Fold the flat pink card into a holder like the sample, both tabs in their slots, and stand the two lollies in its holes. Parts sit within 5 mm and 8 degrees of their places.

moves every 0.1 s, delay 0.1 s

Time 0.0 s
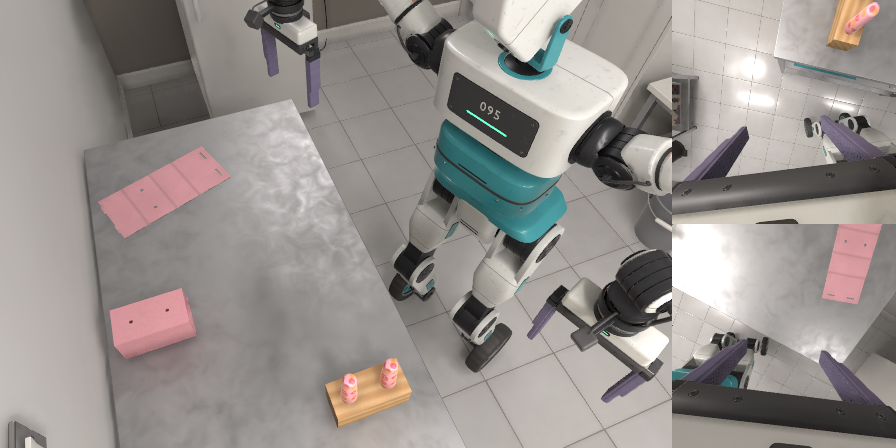C554 R482683474500600500433500575128e509630543 L601703326500600500433500575128e671635354

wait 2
L502501500501498501500
L505502499502494502500
L508504499503491502500
L511507499504488503500
L512509501505485504500
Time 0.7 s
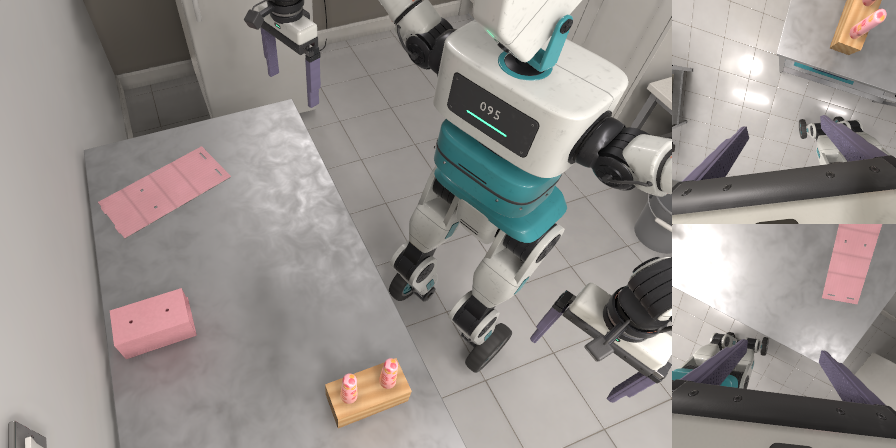C554 R482683474500600500433500575128e509630543 L604704326497600503426495567128e674637354

L512512503507482505500
L510515505509480506500
L507518508512479506500e519531500
L503521511514479505500
L497523514515479505500
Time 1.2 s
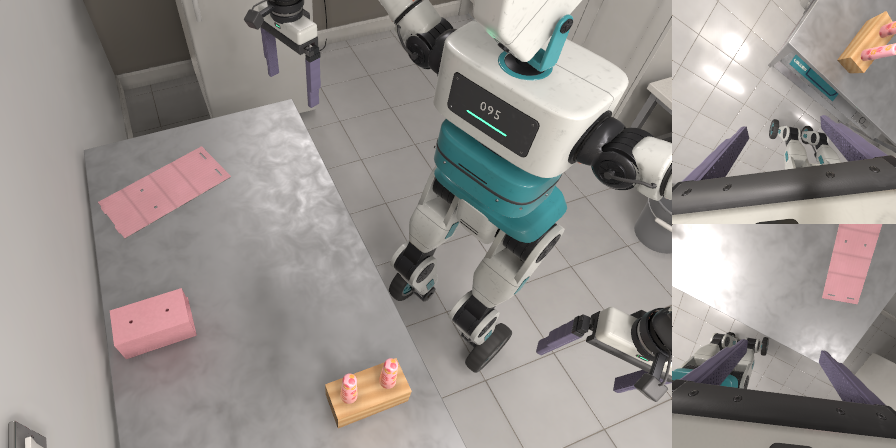C554 R482683474500600500433500575128e509630543 L608712329483597517409478535128e685652354

L489524517516481505500
L481523522517483505500e500549494
L473521525518486504500e494552493
L465518528517490504500e484550491
L456514532516493503500e475546489
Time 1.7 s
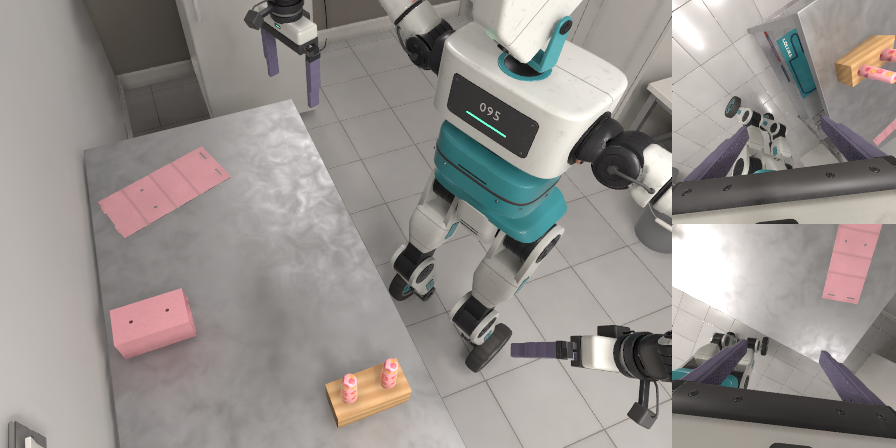C554 R482683474500600500433500574128e509630542 L599724340466586538407465495128e687677352

L453511536515496501500e466543488
L451503539513499499500e460535487
L450498543511501498500e454528487
L452495545509503497500e451520488
L456491547507505497500e449513490
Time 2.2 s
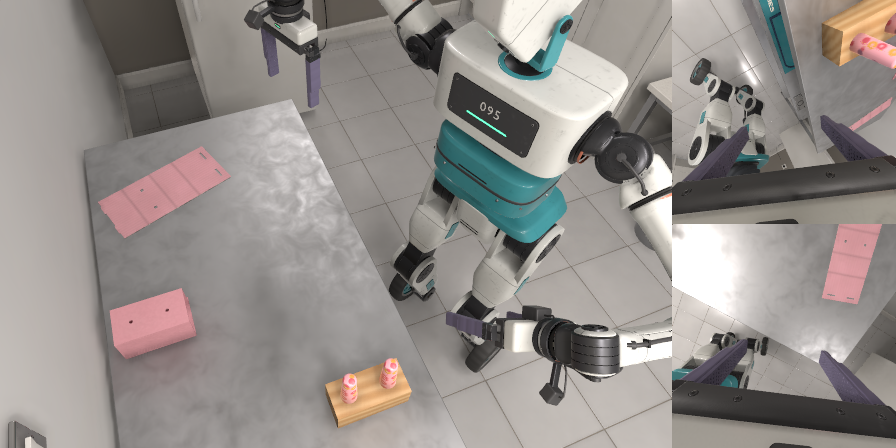C554 R482683474500600500433500575128e509630543 L573727361465574557406469484128e667698345

L461489546503506496500e449505491
L466490541499506496500e451498493
L470491533496506498500e456493495
L475492526494506499500e462488496
L479493522494505499500e466487498
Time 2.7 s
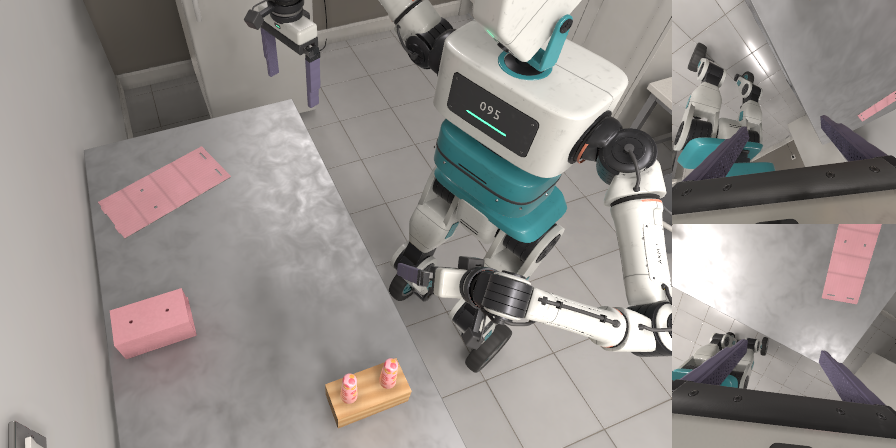C554 R482683474500600500433500575128e509630543 L553722383478577560403476495128e639700340

L482494520493504499500e471487499
L486495517494504500500e476487500
L490496513494503500500e482488500
L492498509495502500500e485490501
L495499507497501500500e490493501
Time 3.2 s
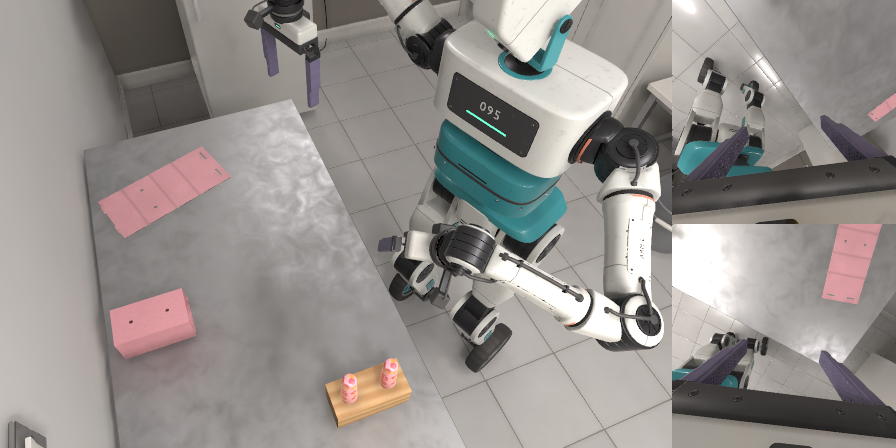C554 R482683474500600500433500575128e509630543 L545719392484584552403478505128e624693340

L497499503499501500500
hold
L500500500500500500500
hold
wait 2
R497499502499501500500
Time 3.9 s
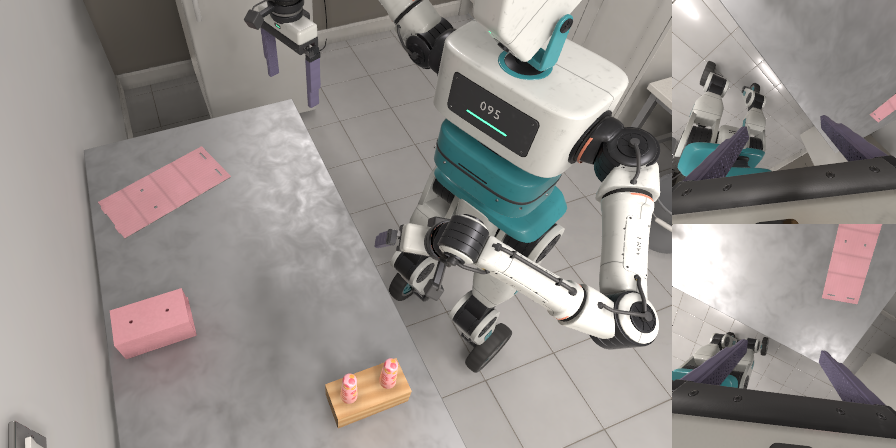C554 R482683474500600500433500575128e509630543 L544719394485585550403479506128e621691340

R491498506498504502500
R482497511496509503500
R474496517494513504500
R467497523493516505500
R462499529491519505500
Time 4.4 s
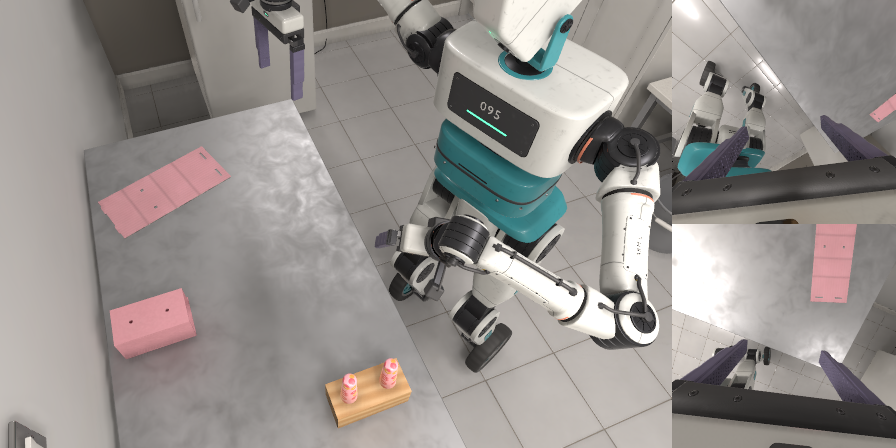C554 R473682480495600493445503584128e509635548 L544719394484585550403478506128e621691340

R459503533490522504500
R457509536490524503500e501536520
R457516535490525501500
R458524532490525500500
R460532526491524498500
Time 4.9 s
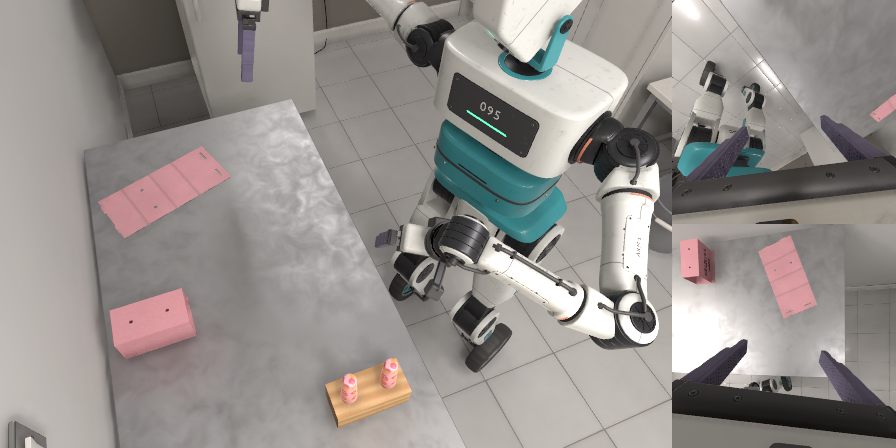C554 R450686498484596478485520597128e509654559 L544719394484585550403478506128e621691340

R463537516492522497500
R466540505494520496500e485543488 L500500500e500500500
R470540494496518495500e483539480 Le500499500
R473536484497515496500e480535473
R477532476499512496500e481531469
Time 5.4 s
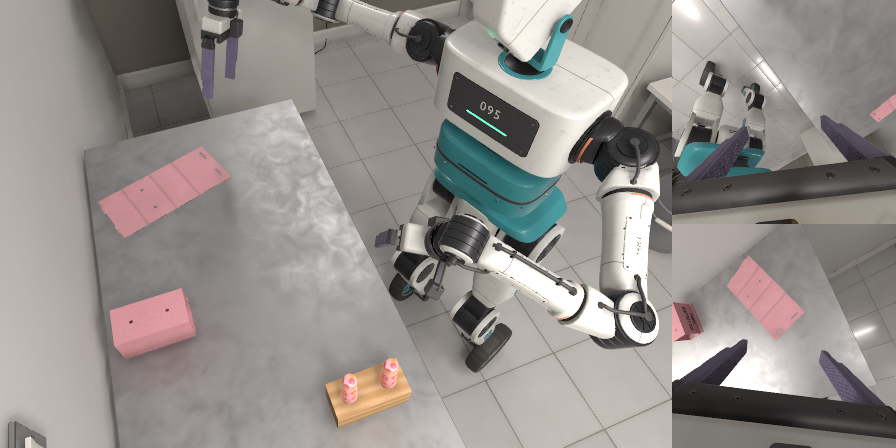C554 R432707501482594472523532592128e501679554 L544719394484585550403478506128e621691340

R480526471500510497500e481523467
R484519468501508498500
R487513469501506499500
R490508473501505500500
R492504478501503501500
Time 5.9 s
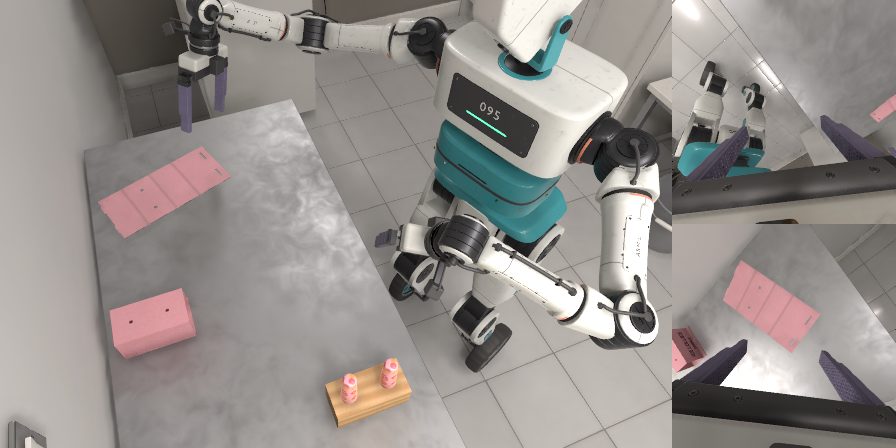C554 R423718485483595475539530587128e491691537 L544719394485585550403479506128e621691340

R495502484501502501500
R497501492
R499500498
hold
hold
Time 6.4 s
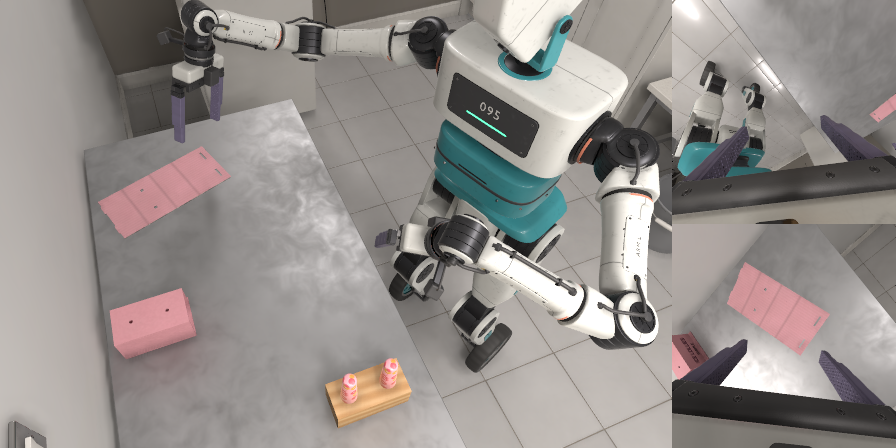C554 R421719480482595476541529586128e489692530 L544719394485585550403478506128e621691340

L499501501500499500493
R498502500500501500500 L493503508502497500500
R496505500500502500500 L486507517504495500480
R494508500499503500500 L477511525506493499500
R492510501499504500500 L470513532508490499481
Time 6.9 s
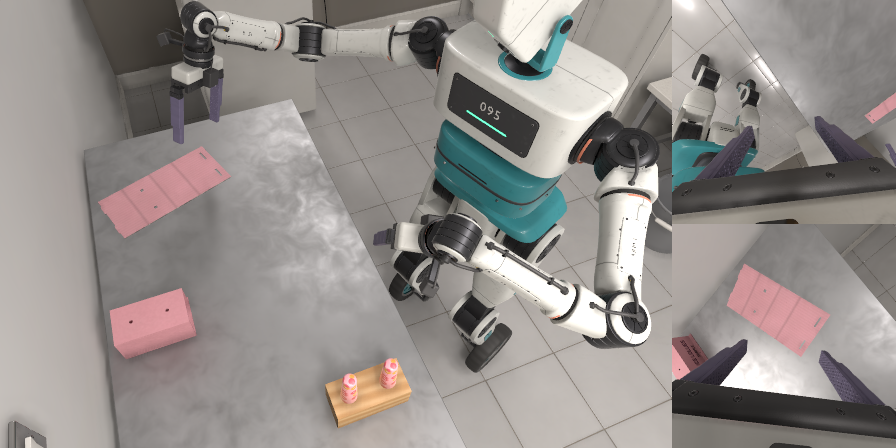C554 R420720479481595476543530585128e489692530 L540721399482583553402479500108e619693341

R489513502498506500500 L464517540510487500500
R486516502498508500500 L460519546512486500482
R483520502498510500500 L457520548512485500500
R481523502497510501500 L456520548512485500482
R480524503497511501500 L456520548512485500500e477522525
